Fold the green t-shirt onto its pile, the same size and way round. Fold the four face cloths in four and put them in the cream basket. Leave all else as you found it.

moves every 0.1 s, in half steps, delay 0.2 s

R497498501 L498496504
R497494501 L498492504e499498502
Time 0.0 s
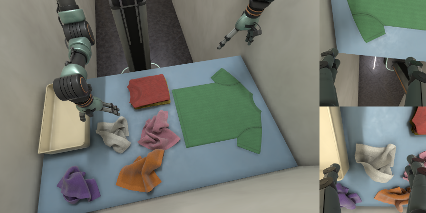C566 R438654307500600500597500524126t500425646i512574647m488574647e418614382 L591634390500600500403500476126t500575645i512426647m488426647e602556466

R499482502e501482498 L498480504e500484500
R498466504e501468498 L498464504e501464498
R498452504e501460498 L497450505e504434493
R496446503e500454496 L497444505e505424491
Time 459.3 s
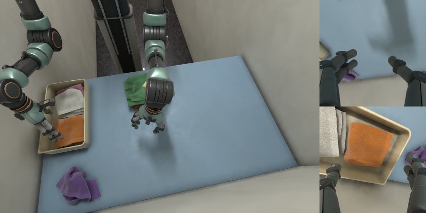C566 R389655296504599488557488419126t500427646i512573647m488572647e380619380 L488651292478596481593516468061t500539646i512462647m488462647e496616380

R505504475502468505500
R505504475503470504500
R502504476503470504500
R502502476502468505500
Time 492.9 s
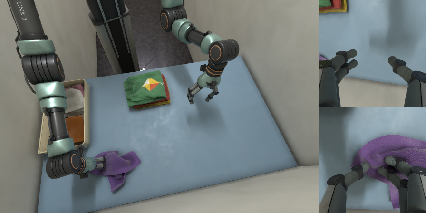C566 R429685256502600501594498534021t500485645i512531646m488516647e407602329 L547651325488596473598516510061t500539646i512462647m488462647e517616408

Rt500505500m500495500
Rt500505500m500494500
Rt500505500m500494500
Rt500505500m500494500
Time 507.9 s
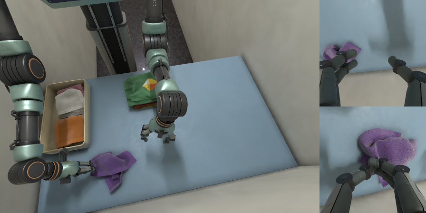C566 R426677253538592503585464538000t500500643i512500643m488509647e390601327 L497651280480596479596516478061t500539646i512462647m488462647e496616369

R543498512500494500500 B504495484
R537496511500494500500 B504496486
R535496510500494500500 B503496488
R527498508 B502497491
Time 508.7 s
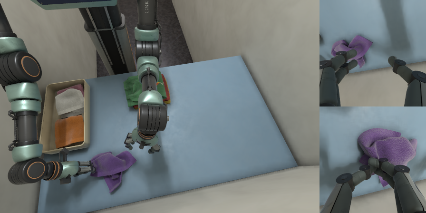C566 R426676253538592503585464538000t500500643i512500643m488509647e389597326 L483651272478596481594516470061t500539646i512462647m488462647e489616360

hold
hold
hold
hold
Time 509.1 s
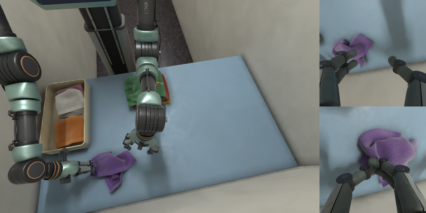C566 R426677253538592503585464538000t500500643i512500643m488509647e389597326 L482651271478596481594516470061t500539646i512462647m488462647e489616360

L487512495505492503500t500497500i500503500m500503500
L477528488509484505500t500495500i500505500m500505500
L470534484511480506500t500495500i500505500m500505500
L470532484511478506500t500495500i500505500m500505500
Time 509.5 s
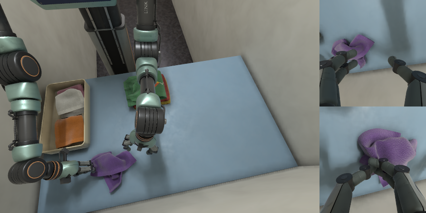C566 R427676253538592503585464538000t500500643i512500643m488509647e389597326 L481653270477596482595518474059t500538646i512463647m488463647e488615359

L472532485512478507500t500492498i500506499m500506499
L472532485512480507500t500498500i500502500m500502500
L472534485510480508500
L472534485510480508500m500499500
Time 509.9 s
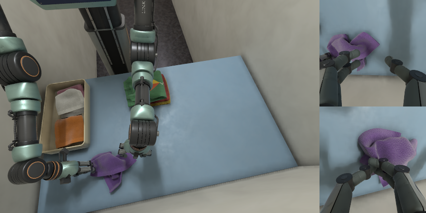C566 R426677253538592503585464538000t500500643i512500643m488509647e389597326 L475661267475596487597524491045t500531645i512469646m488469647e485613355

L472534485511480506500t500501500
L473530483511480506500
L472532485511480506500
L474530486511480506500
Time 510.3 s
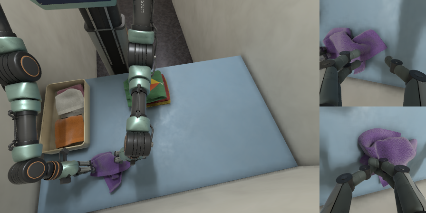C566 R426677253538592503585464538000t500500643i512500643m488509647e389597326 L469669263472596491596528507047t500532646i512468647m488469647e484609349

L483518493
L496504500501496503500
L501498503
hold
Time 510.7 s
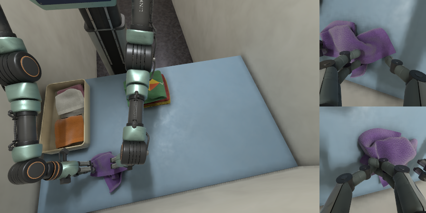C566 R426677253538592503585464538000t500500643i512500643m488509647e389597326 L464674260470595494593531519047t500532646i512468647m488468647e484604343

L501498503
L502506505500502500500
L502516508500504500500
L501518510500506500500
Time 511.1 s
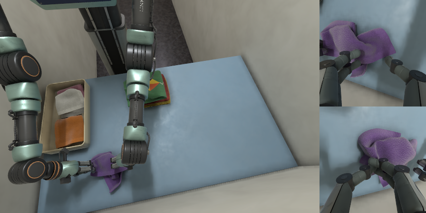C566 R426677253538592503585464538000t500500643i512500643m488509647e389597326 L464674260469595494593531519047t500532646i512468647m488468647e484604343

L501516510500506500500
L502514508500506500500
L501514507500506500500
L499512506498506499500
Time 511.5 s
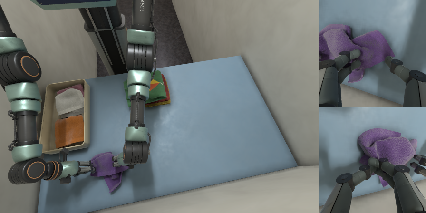C566 R426677253538592503585464538000t500500643i512500643m488509647e389597326 L465679262469595495594531516047t500532646i512468647m488468647e485604343

L499512506500506500500
L500510504500504500500
L502506501
L501506503
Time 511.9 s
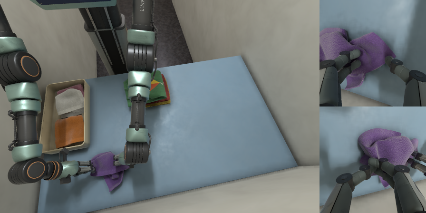C566 R426677253538592503585464538000t500500643i512500643m488509647e389597326 L465682263469595497594531512047t500532646i512468647m488468647e485604342

L501506503
L501504503
L500504504
hold
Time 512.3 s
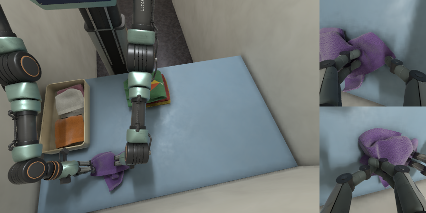C566 R426676253538592503585464538000t500500643i512500643m488509647e389597326 L465683262469595496594531511047t500532645i512468647m488468647e486603341

hold
L498502504t500502501
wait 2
R504498505 L504502505t500503501
R509498505 L510502508
R512498507 L514502508
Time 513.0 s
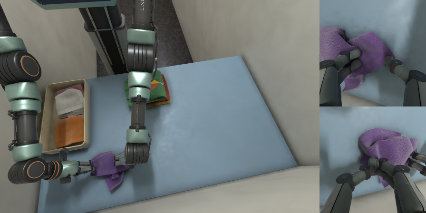C566 R426676253538592503585464538000t500500643i512500643m488509647e389597326 L465684262470595496594531511046t500531645i512468647m488468647e485602340

R513496505 L516502509
R512496507 L516502509t500505501
R511498506 L516502509
R511498506 L514502508
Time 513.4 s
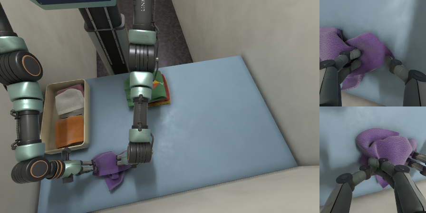C566 R429676254538592503585464538000t500500643i512500643m488509647e390597326 L467684263469595496594531511045t500530645i512468647m488468647e487603341

R511498506 L514502508t500506500
R512496507 L513502509
R512498507 L515502510t500506500
R512498507 L516502509
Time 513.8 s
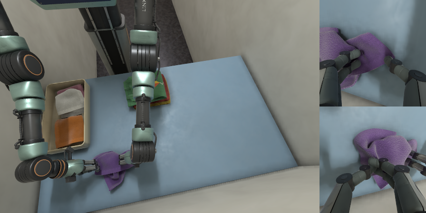C566 R431677254538592503585464538000t500500643i512500643m488509647e391597326 L470683263469595496594531511046t500531645i512468647m488468647e488604342

R511498506 L516502509t500505501
R511496506 L514502508
R511496506 L514502508
R511498506 L514502508
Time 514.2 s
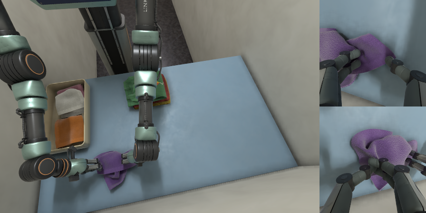C566 R434677255538592503585464538000t500500643i512500643m488509647e393597327 L473684264469595496594531511047t500533645i512468647m488468647e489605343

R511498506 L514502508
R511498504 L514504508t500505502
R511498504 L513504509
R507496504 L510502508
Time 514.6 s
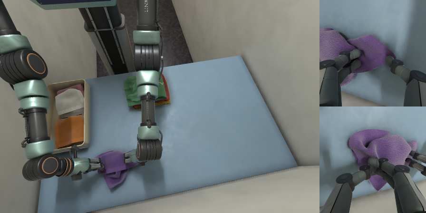C566 R436677256538592503585464538000t500500643i512500643m488509647e394597327 L475683265469595496594531511048t500533645i512468647m488468647e491606344

L505504507t500505501
L503504506
hold
hold
hold
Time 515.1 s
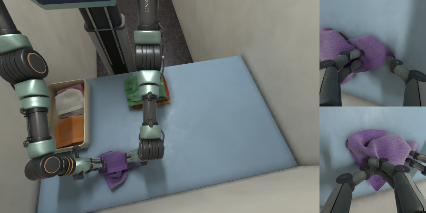C566 R437676256538592503585464538000t500500643i512500643m488509647e395597327 L477683265469595496594531511047t500532646i512468647m488468647e491606344

hold
R498498504
Lt500506500
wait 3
L504504505t500497501i500505500m500505500
L507504504501498503500t500496501
L507504504t500496500i500505500
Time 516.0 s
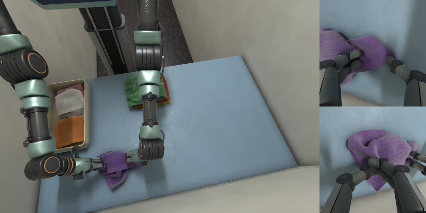C566 R437677256538592503585464538000t500500643i512500643m488509647e395597327 L477683265469595496594531511048t500533645i512468647m488468647e492606344

L505504503t500499500i500501500m500501500
L504502502501498503500t500489497i500509498m500509498
L501502503t500480493i500517495m500516495
L499502502500498496500t500479493i500518495m500518495
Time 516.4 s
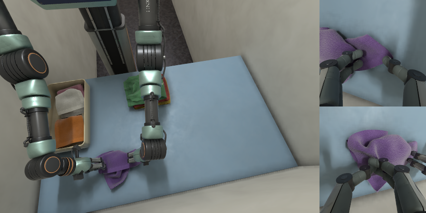C566 R437677256538592503585464538000t500500643i512500643m488509647e395597327 L478684265469595496594532512037t500527645i512473647m488473647e493606344

L499500502501498489500t500507503i500496502m500496502
L496498503500498487500
L496498503502498488500
Lt500508502i500494501
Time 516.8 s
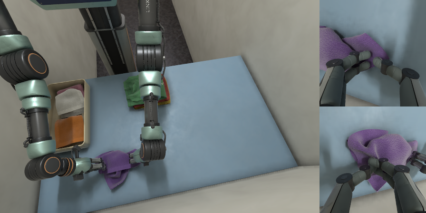C566 R437677256538592503585464538000t500500643i512500643m488509647e395597327 L479685265471596496595529514006t500510640i512487643m488487643e492606344

Lt500506501
L501498503m500499500
Lt500506501
hold
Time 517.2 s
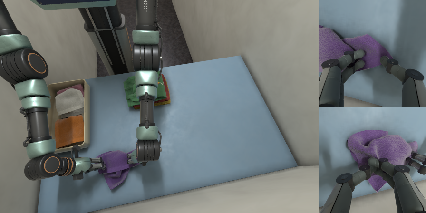C566 R437677256538592503585464538000t500500643i512500643m488509647e395597327 L478685265477597497596523515031t500523645i512476647m488476647e490605343

Lt500505501
L499500502499500497500
L499502502501498494500
L499502502501498489500
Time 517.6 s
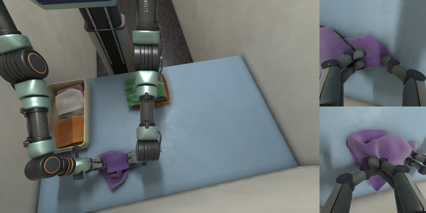C566 R437677256538592503585464538000t500500643i512500643m488509647e395597327 L478684265477597497596523515034t500526645i512475647m488475647e490605344

L499504502502498488500t500504502
L499504502500498487500
L499504502500498487500
L498506504502498488500
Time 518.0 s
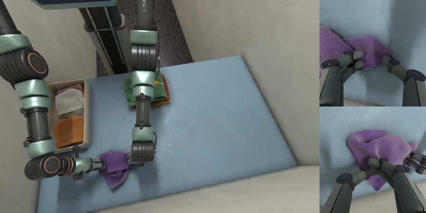C566 R437677256538592503585464538000t500500643i512500643m488509647e395597327 L478685264485599498597515517034t500526645i512475647m488475647e488605343

L498508504502496488500
L500506504501498489500
L500506504
hold
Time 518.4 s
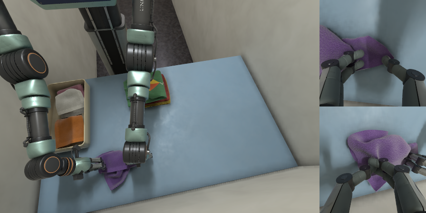C566 R437677256538592503585464538000t500500643i512500643m488509647e395597327 L478685264494600499598506519034t500527646i512476647m488475647e485603341

Lt500503500i500499500
hold
Lt500495500i500504500m500505500
L500506504t500495500
L498506504t500495500m500505500
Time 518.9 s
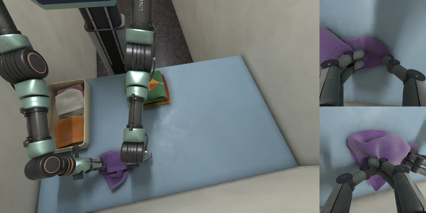C566 R437677256538592503585464538000t500500643i512500643m488509647e395597327 L478686264495600499598505518035t500527646i512476646m488475647e484603341

L494506503t500494500i500504501m500506500
Lt500494500i500504501m500506500
L496506503i500504501m500506500
L496506503t500495500i500505500m500506500
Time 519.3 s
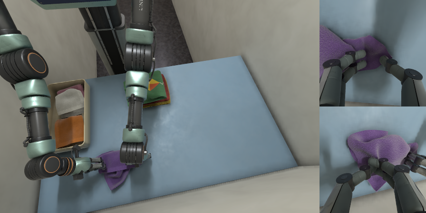C566 R437676256538592503585464538000t500500643i512500643m488509647e395597327 L477686264495600499598505518024t500521646i512479646m488481647e484603341

Lt500495500i500505500m500506500
L498506504t500495500i500505500m500506500
Lt500495500m500506499
L500506504t500495500i500504500m500507499
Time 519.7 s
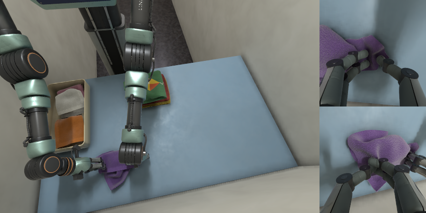C566 R437676256538592503585464538000t500500643i512500643m488509647e395597327 L476686264495600499598505518013t500515646i512484646m488487647e483602340

Lt500495500i500504500m500507499
L502506505t500495500
Lt500495500i500504501m500506500
Li500504500m500507499
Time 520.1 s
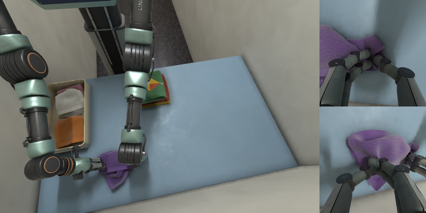C566 R437676256538592503585464538000t500500643i512500643m488509647e395597327 L475685264495600499598505518004t500510646i512487646m488492647e483602340

Lt500498499i500501500m500503499
Lt500486494i500509497m500512495
Lt500476486i500518492m500520489
Lt500468480i500524488m500527485
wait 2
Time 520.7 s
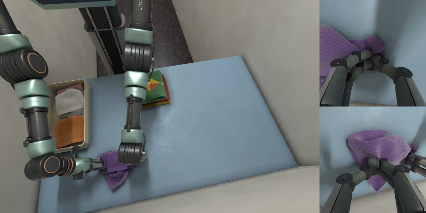C566 R437677256538592503585464538000t500500643i512500643m488509647e395597327 L475685264495600499598505518000t500507646i512490646m488493648e483602340

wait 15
R499494502 L502498505
R499490502 L502490505500502500500
R498488504497500501500 L501484507
R500488504 L500478504497502501500
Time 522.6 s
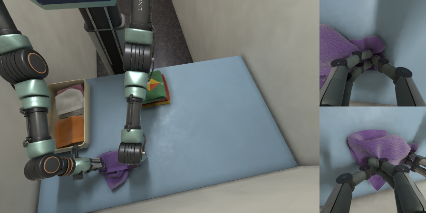C566 R437676256538592503585464538000t500500643i512500643m488509647e395597327 L476685264495600499598505518000t500507645i512490646m488493648e483602340

R498486504 L499474502497504501500
R496486503 L499476502
R496486503 L497476501497504501500
R496486503498500499500 L497476501
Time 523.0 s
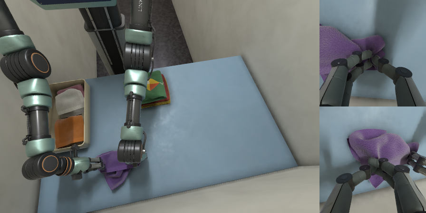C566 R437674256538593502585464538000t500500643i512500643m488509647e395599329 L476681264494600498599506516000t500507645i512491646m488493648e482604343

R496484503 L499476502499502502500
R498482504497498501500 L499474502499504502500
R496482503 L499474502
R498482504 L498474499497504501500
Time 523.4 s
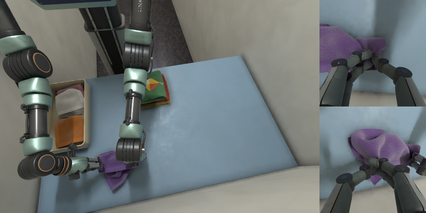C566 R436671256538592501585464539000t500500643i512500643m488509647e395601331 L475676264494600497599507514000t500507645i512491646m488493648e482606345

R497482501 L498474499497506501500
R497482501497500501500 L497474501496506503500
R495480502496500500500 L497472501495508502500
R495480504496500500500 L497472501495508502500
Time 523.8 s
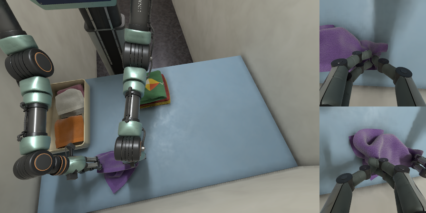C566 R436668256537593501585465539000t500500643i512500643m488509647e395601332 L475671263493600495599508510000t500507645i512491646m488493648e481606346

R496478503 L497470501496508503500
R497476501497498501500 L498472499495508504500
R496476500496498500500 L498472499495508504500
R495476502496500500500 L498470499495508502500
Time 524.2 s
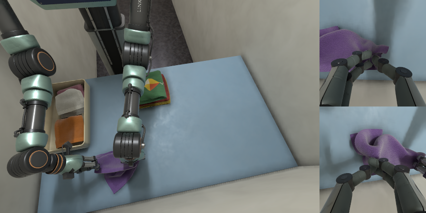C566 R435664256537593498585466540000t500500643i512500643m488509647e395603334 L474665263491599492599510504000t500507645i512491646m488493648e480607347

R495474502497500501500 L496470498495508502500
R495472502497500501500 L496470500496510503500
R496472500496500500500 L496470500496508503500
R495472502497498501500 L496468498494508503500
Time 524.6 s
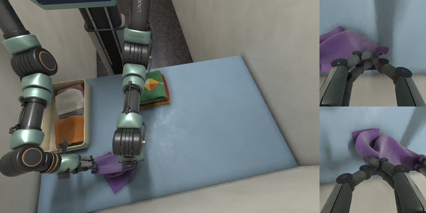C566 R434659255537593496585468542000t500500643i512500643m488508647e395604336 L474660262488599489599512498000t500507645i512491646m488493648e480608348

R495470502497498501500 L496470498495508504500
R495468502496500500500 L496468498496508503500
R495470502496500500500 L495466497495508502500
R493470501 L495466497495510502500
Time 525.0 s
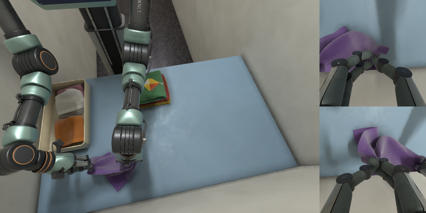C566 R433653255537593494585469543000t500500643i512500643m488508647e396605336 L473653261485598487599514492000t500506645i512491646m488493648e480608348

R493466501497498501500 L495466497496508503500
R494468499496498503500 L496470498496508503500
R497480501497500501500 L498478499
R499492502
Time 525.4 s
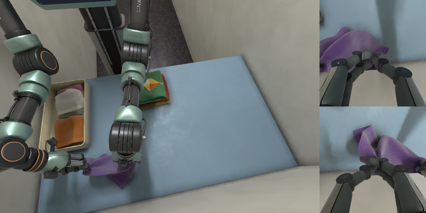C566 R431646254536593492585471544000t500500643i512500643m488508647e396605337 L472647260483597485598515485000t500506645i512491646m488493648e480607347

hold
hold
hold
L499498502
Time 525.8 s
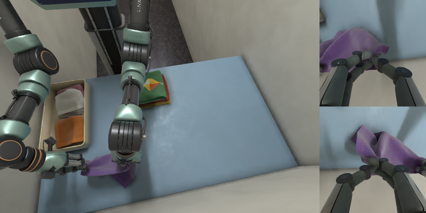C566 R431645254536593491585471544000t500500643i512500643m488508647e396605337 L472645260482597484597515483000t500506645i512491646m488493648e480607347

hold
hold
R498486504 L499486502497504501500
R496476503497500501500 L497476501496506503500
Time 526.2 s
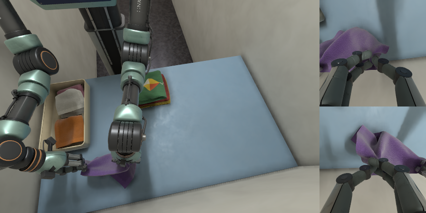C566 R431645254536593491585471544000t500500643i512500643m488508647e396605337 L472645260482597484597515484000t500506645i512491646m488493648e480607347

R497470501 L497470501496506503500
R496472503497498501500 L497470501496506503500
R495470502497498501500 L497472501496506503500
R496470500497500501500 L496472498496506503500
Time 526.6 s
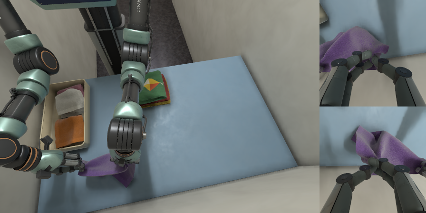C566 R431641254536593490585472545000t500500643i512500643m488508647e396605337 L471640259480596482597516480000t500506645i512491646m488493648e480607347

R497470501497500501500 L498472499496506503500
R496472503 L497472501497506501500
R495470502497500501500 L497470501497506501500
R496470500496500500500 L496470500496506503500
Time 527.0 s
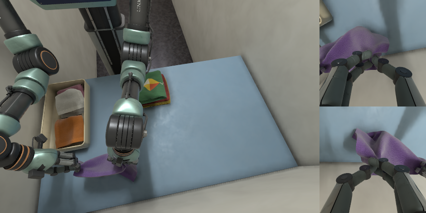C566 R430635254536593488585473546000t500500643i512500643m488508647e397604336 L471635259478596481595517475000t500506645i512491646m488493648e480606345

R497472501 L498470499496506503500
R496470503 L498472499495506502500
R496470503497498501500 L498472499495508502500
R495472502 L497472501496508503500
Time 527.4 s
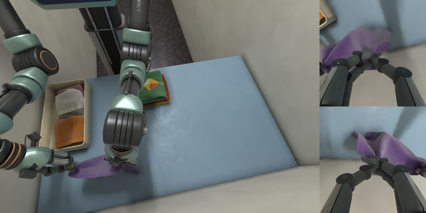C566 R429629254536593487585474546000t500500643i512500643m488508647e397604336 L470629258476595479594517471000t500506645i512491646m488493648e480605344

R495472502497500501500 L497470501496506503500
R496472500497500501500 L497470501496506503500
R497470501 L497470501497506501500
R497470501497500501500 L498472499497506501500
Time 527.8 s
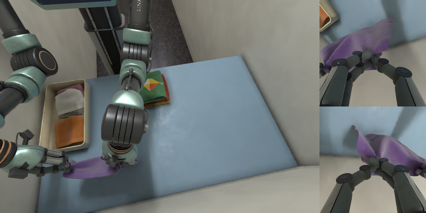C566 R428623253535592485585476547000t500500643i512500643m488508647e397603334 L469623258474594478592518465000t500506645i512491646m488493648e481604343

R496470503496500500500 L496472498496506503500
R496474503 L497474501496506503500
L499482502
R499494502
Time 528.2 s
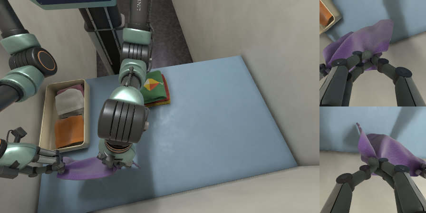C566 R427617253535592483585477548000t500500643i512500643m488508647e398601333 L469618257471593477590518461000t500506645i512491646m488493648e481602341

hold
hold
hold
hold
